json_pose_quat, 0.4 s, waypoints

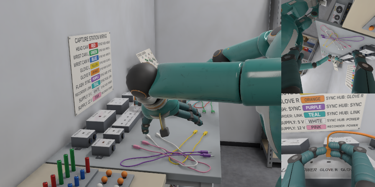R 700 -382 873, 100 3 0, 3 -100 0, 5, tips 0 -12 129, 12 9 131, -12 12 131. L 409 302 1002, -14 -73 -66, 96 6 -26, 126, tips 0 75 145, 12 -74 147, -12 -74 147. Base. Camera 302 1054 1275, 24 -94 -24, -97 -24 -3
{"right": {"position": [0.700, -0.382, 0.873], "rotation": [0.008, -0.705, -0.011, -0.709], "gripper": 0.005, "thumb": [0.000, -0.012, 0.129], "index": [0.012, 0.009, 0.131], "middle": [-0.012, 0.012, 0.131]}, "left": {"position": [0.409, 0.302, 1.002], "rotation": [0.201, 0.587, 0.698, -0.357], "gripper": 0.126, "thumb": [0.000, 0.075, 0.145], "index": [0.012, -0.074, 0.147], "middle": [-0.012, -0.074, 0.147]}, "base": [0.000, 0.000, 0.000]}

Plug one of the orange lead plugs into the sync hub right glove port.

{"right": {"position": [0.697, -0.382, 0.861], "rotation": [0.006, -0.701, -0.013, -0.713], "gripper": 0.000, "thumb": [0.000, 0.007, 0.114], "index": [0.012, -0.007, 0.120], "middle": [-0.012, -0.008, 0.119]}}
